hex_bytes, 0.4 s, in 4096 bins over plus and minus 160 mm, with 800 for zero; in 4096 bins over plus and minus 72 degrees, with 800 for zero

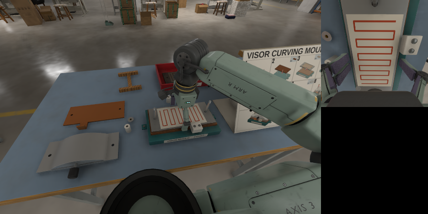R 76 390 304, -1 100 0, 17 1 -99, 120. Base. Head -10 48. Camera 1285, 0 74 67, 100 0 0

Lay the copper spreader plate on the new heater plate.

7F27FD74E80080080008E800800800800800
